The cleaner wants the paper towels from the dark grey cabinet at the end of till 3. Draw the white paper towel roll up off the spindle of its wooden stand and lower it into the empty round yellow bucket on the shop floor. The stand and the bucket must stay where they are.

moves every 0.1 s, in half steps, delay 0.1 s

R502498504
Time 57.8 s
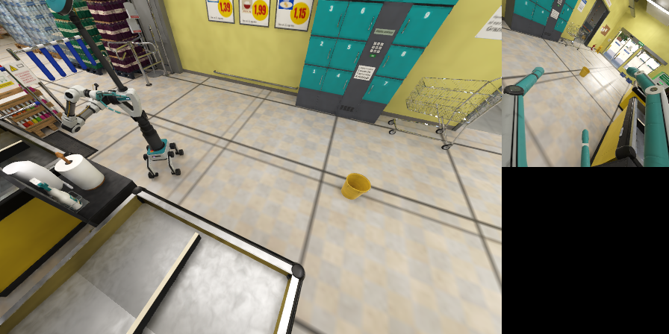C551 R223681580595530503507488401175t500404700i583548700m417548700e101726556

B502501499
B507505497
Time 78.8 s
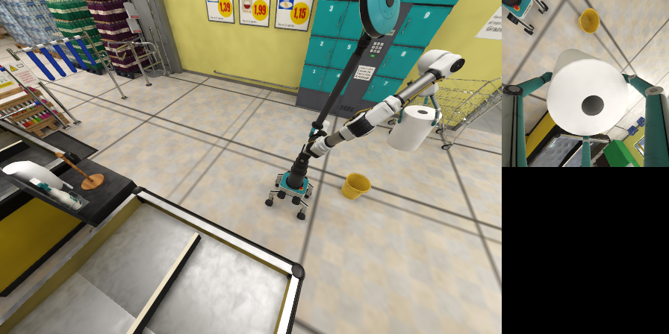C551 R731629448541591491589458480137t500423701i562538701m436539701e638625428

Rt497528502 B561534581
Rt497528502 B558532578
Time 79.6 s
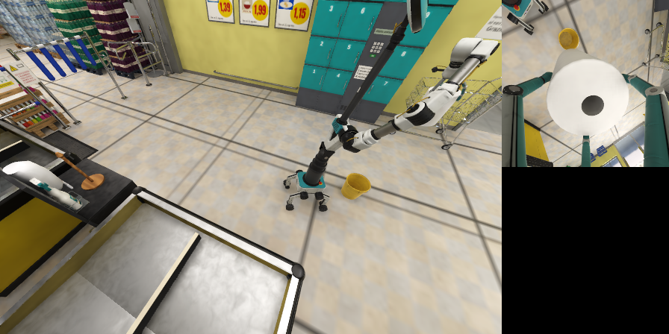C551 R802629509541591508589458518137t500423701i562538701m436539701e731625454

Rt497528502 B527514535
Rt497528502 B521510528
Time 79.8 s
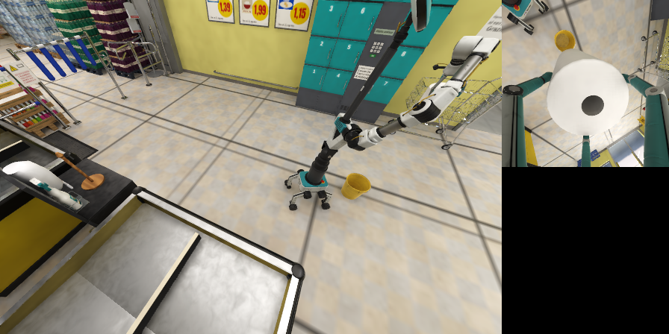C551 R809629519541591510588458523137t500423701i562538701m436539701e741625460

Rt497528502 B515507520
Rt497528502 B509504512
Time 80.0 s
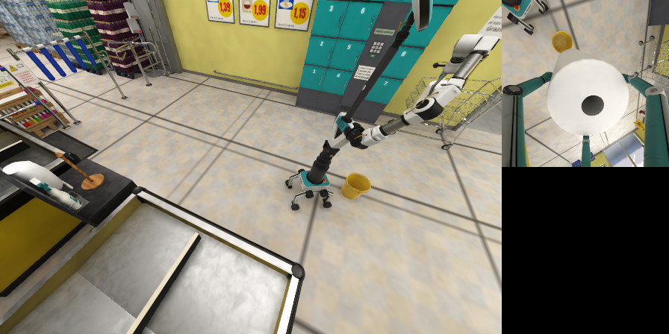C551 R813629525540591511587458526137t500423701i562538701m436539701e746625463

Rt497528502
Rt497528502
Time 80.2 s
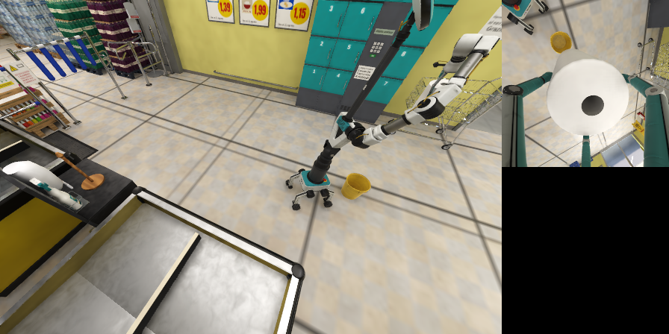C551 R814629526540591512587458526137t500423701i562538701m436539701e748625464

Rt497528502
Rt497528502
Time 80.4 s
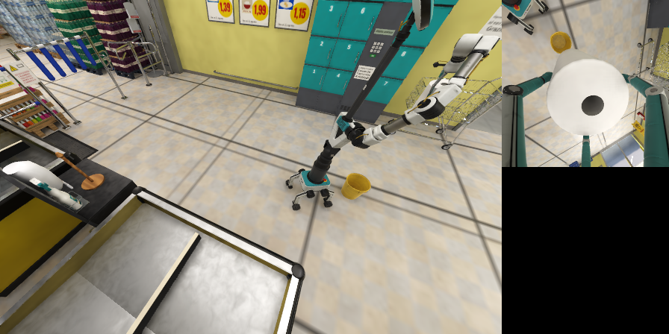C551 R813629526540591512587458526137t500423701i562538701m436539701e748625464

Rt497528502
Rt497528502
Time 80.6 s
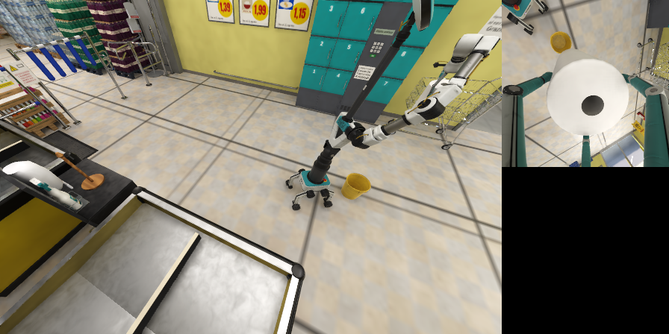C551 R813629526540591512587458526137t500423701i562538701m436539701e748625464

Rt497528502
Rt497528502
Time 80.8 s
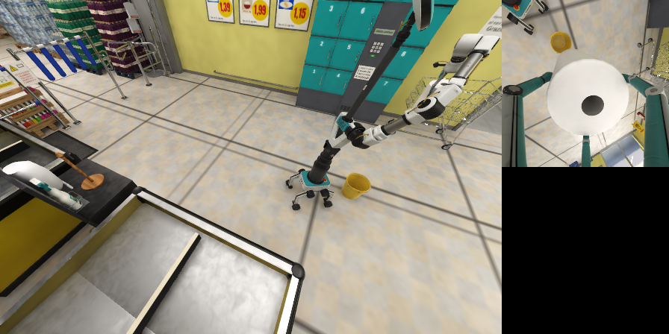C551 R813629526540591512587458526137t500423701i562538701m436539701e748625465

Rt497528502
Rt497528502
Rt497528502
Rt497528502
Rt497528502
Rt497528502
R502508510t497528502
R510526518t497528502
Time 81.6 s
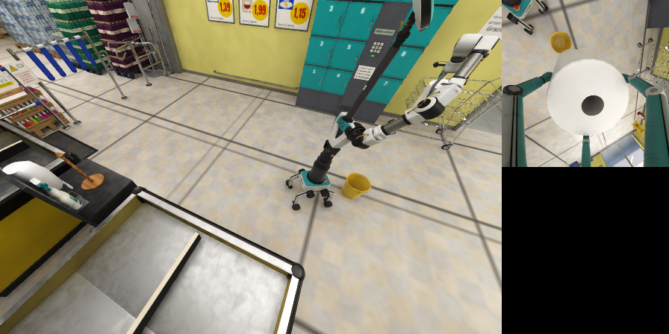C551 R813629526540591512587458526137t500423701i562538701m436539701e748625465

R522558530500498502500t497528502
R530586540t497528502
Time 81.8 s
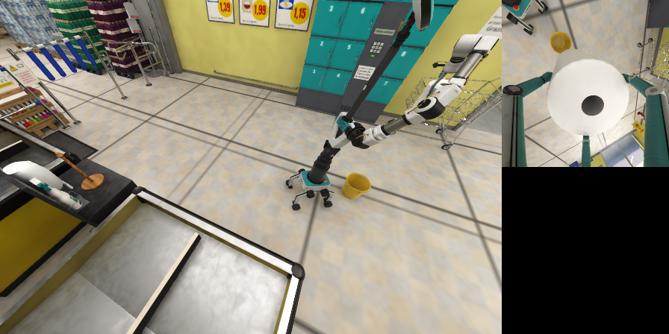C551 R814630527540591512587458526137t500423701i562538701m436539701e749625465

R536612544498496504500t497528502e540532470
R534628546t497528502m559473495e540536466
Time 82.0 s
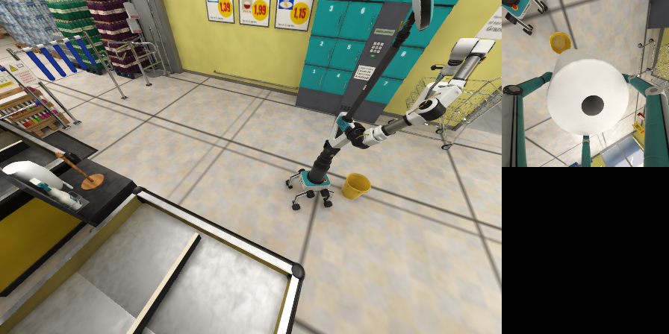C551 R816636529540591512587459527137t500423701i562538701m436539701e751627463

R530638544498496504500t498528502e542540464
R528644540500496504500t498528502e544544464
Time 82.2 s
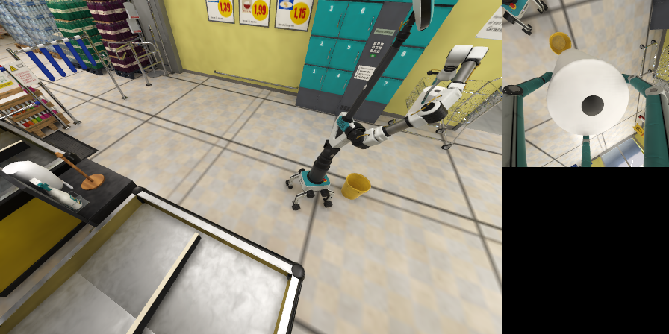C551 R819646533539591512587459528137t500423701i562538701m436539701e754629461

R526648536500496504500t498528502e544546466
R522650532500496504500t498528502e542546468
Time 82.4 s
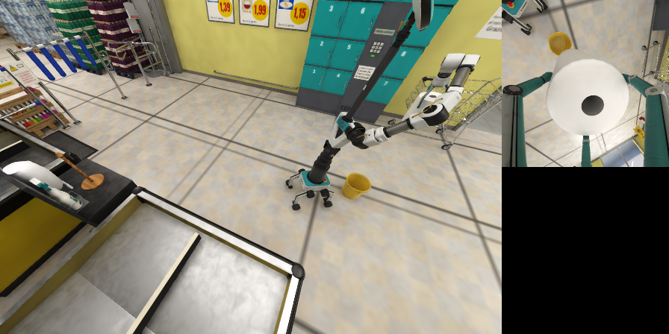C551 R822657536538592512587460529137t500423701i562538701m436539701e757632459

R518650528500496504500t498528502e542546472
R516648526500494504500t498528502e542546474
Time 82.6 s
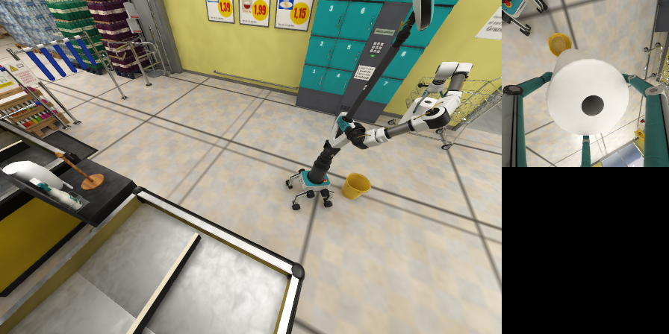C551 R825672539537592512587461530137t500423701i562538701m436539701e762637455

R516650524t498528502e544548478
R514652522500496504500t498528502e544548482
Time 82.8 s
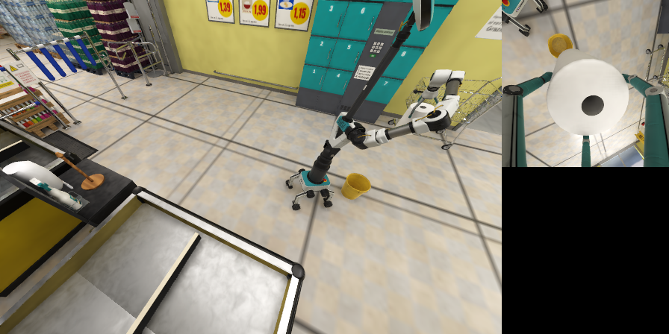C551 R826681540536593512587462530137t500423701i562538701m436539701e763639455

R512652520498496504500t498528502e544548486
R510652518498496504500t498528502i447479497e544548490
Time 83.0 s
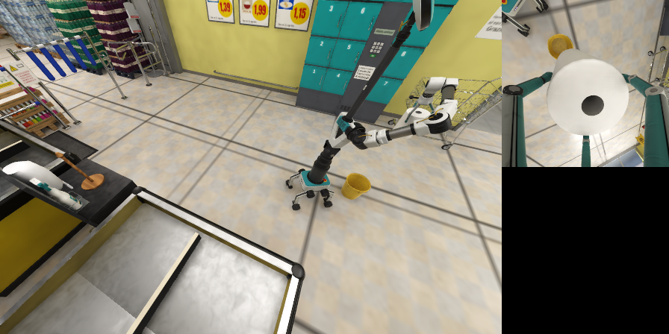C551 R828696542535593512587463532137t500423701i562538701m436539701e768644453

R510652516498496504500t498528502e544550494
R508652514500496504500t498528502i447479496e544552496
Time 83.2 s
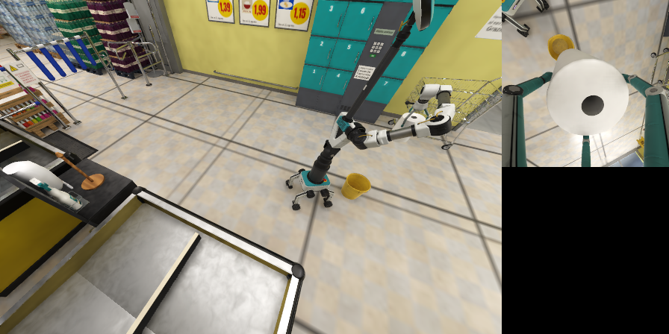C551 R829708544533593512588465533137t500423701i562539701m436539701e772647453

R508652514500496504500t498528502e544554498
R506652512500496502500t498528502e546556502
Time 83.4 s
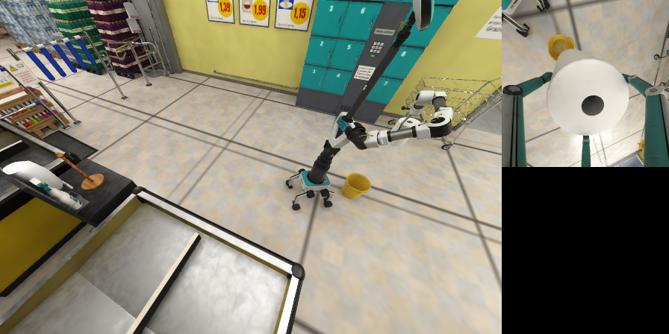C551 R829717544532594512588465534137t500423701i562539701m436539701e773649453

R506652512498496502500t498528502e548558506
R504652510498494502500t498528502e548560510
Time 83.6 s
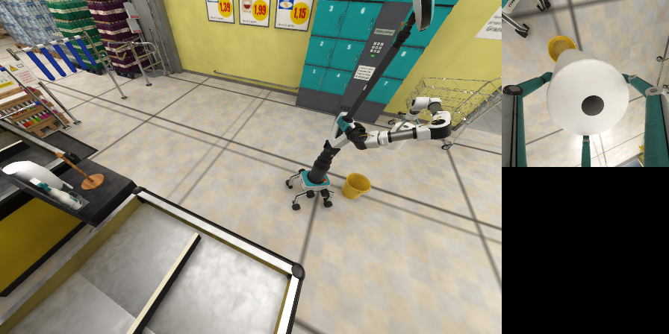C551 R830732545531594512588466535137t500423701i562539701m436539701e778655454

R504654510498494504500t497528502e546558512
R504654508t497528502i447478496e546562518
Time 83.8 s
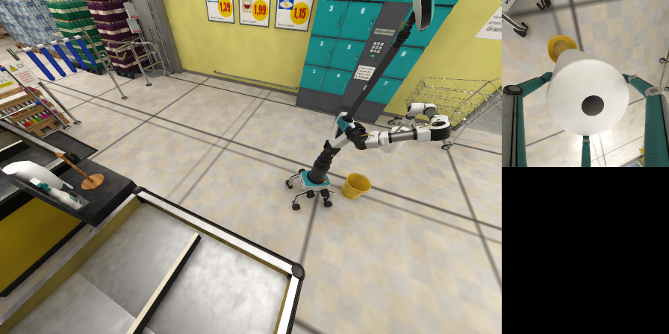C551 R831744546531594512587467536137t500423701i562539701m436539701e782659455

R502654508500496504500t497528502e546566518
R502654508500496504500t497528502e546568524
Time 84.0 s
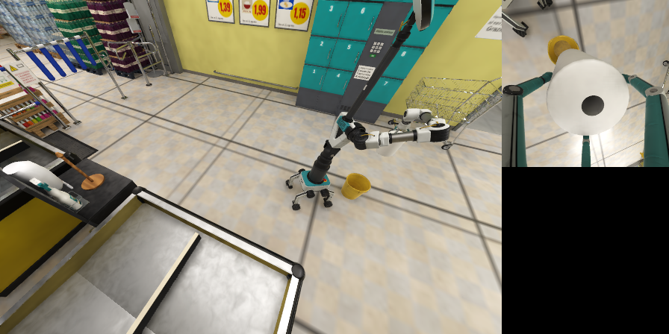C551 R832757547529595512587468537137t500423701i562539701m436539701e786664457

R502652506t497528502e546574528
R502654506500496502500t497528502e544574530
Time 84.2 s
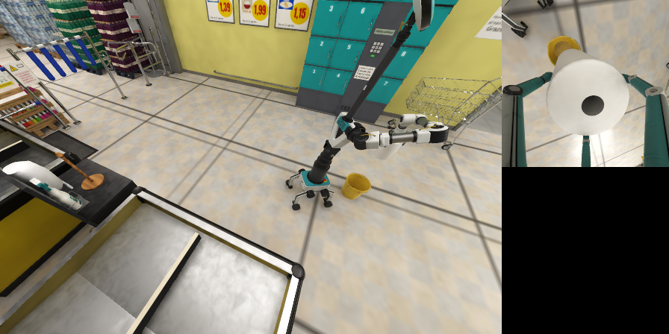C551 R832769547528595512587470538137t500423701i562539701m436539701e789669459

R500652506498496502500t497528502
R500654504498496504500t497528502i447477496
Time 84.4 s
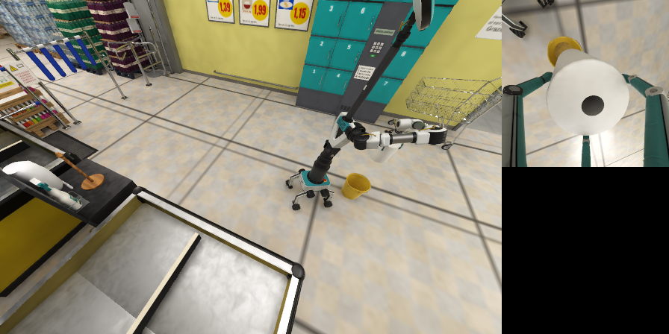C551 R832778547527595512587470539137t500423701i562539701m436539701e791672460

R498652504498496504500t497528502e540606524
R500654502500496504500t497528502e536620518
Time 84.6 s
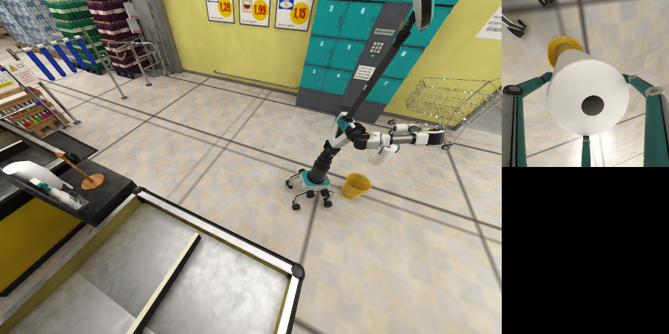C551 R832790548526596512587471540137t500423701i562539701m436539701e794678463

R498654502500496502500t497528502
R498652502t497528502
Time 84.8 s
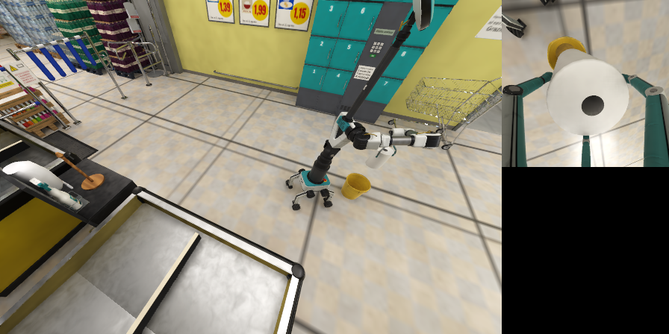C551 R832806548524596512587473541137t500423701i562539701m436539701e799691466

R498646502500498500500t497528502e518618518
R498640502t497528502e512620514
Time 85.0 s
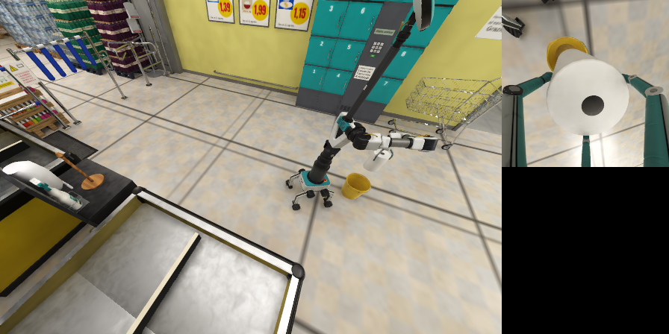C551 R833815548524596512587473542137t500423701i562539701m436539701e800695467

R498620500t497528502
R498592500t497528502
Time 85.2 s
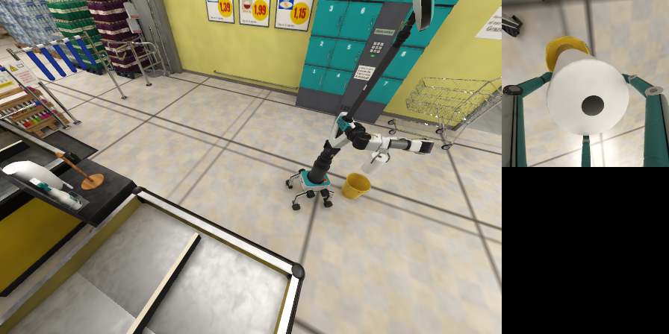C551 R833826548524596512587474542137t500423701i562539701m436539701e801704468

R496558500t497528502
Rt497528502
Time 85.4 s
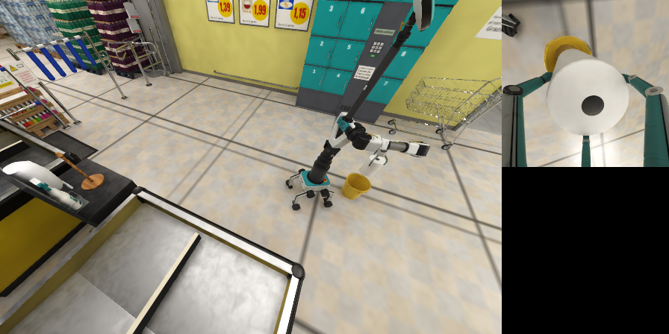C551 R833836548524596512587473542137t500423701i562539701m436539701e801713470

Rt497528502
Rt497528502
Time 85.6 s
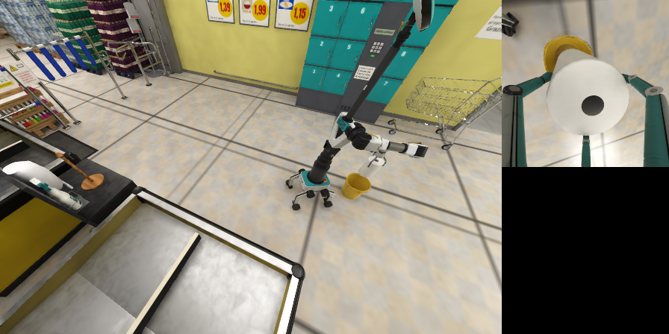C551 R832839548524596512587473542137t500423701i562539701m436539701e801714470

Rt497528502
Rt497528502m560474495
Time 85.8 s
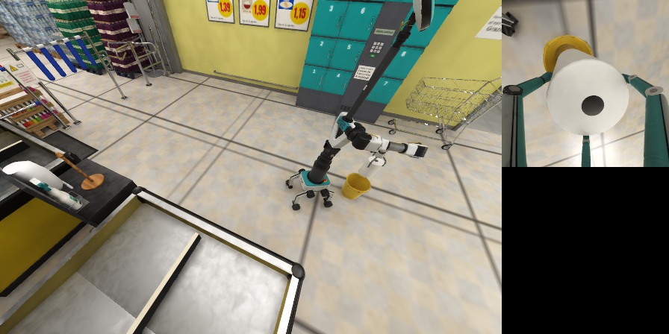C551 R832839548524596512587473542137t500423701i562539701m436539701e801714470

Rt497528502
Rt497528502
Rt497528502
R500496500t497528502
Rt497528502
Rt497528502
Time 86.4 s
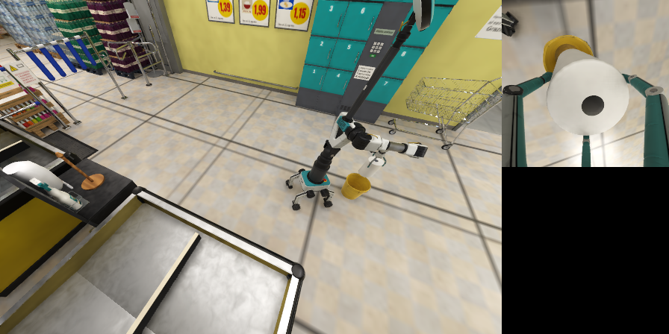C551 R833839548524596512587473542137t500423701i562539701m436539701e801714470

Rt497528502
Rt497528502
Rt497528502
Rt497528502
R496498500t497528502
R496510500t497529502e500526490
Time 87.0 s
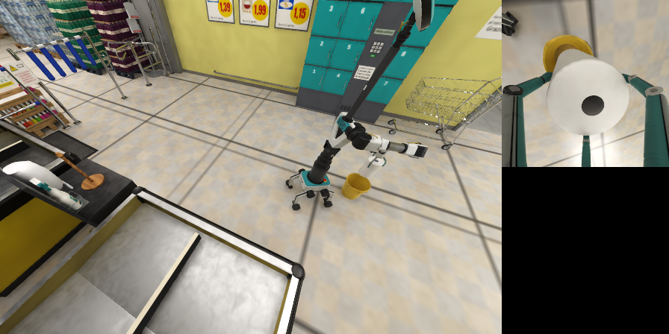C551 R833839548524596512587473542137t500423701i562539701m436539701e801714470

R494528500t497529502e502554482
R494550500500500502500t497528502i447476497e506584476
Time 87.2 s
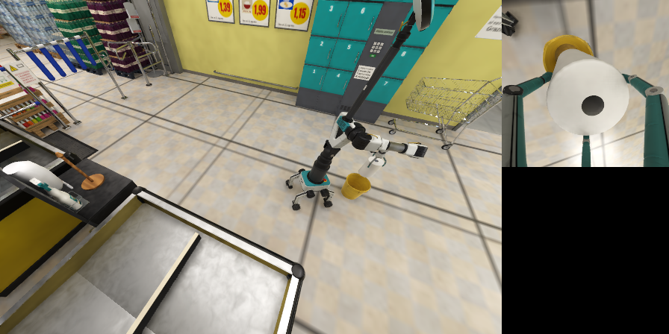C551 R833839548524596512587473542137t500424701i562539701m436539701e801714470

R496566500t497528502e510600474
R498570500t497528502i447476496e512604476
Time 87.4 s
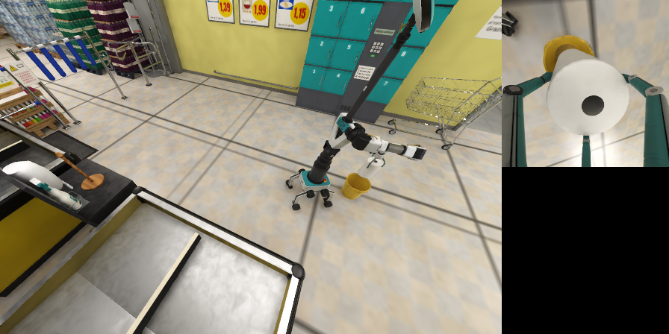C551 R832844548523596512587474542137t500424701i562539701m437539701e802724467

R496564502t497529502m560473494e514598478
R498558502500500500500t498529502e516590480
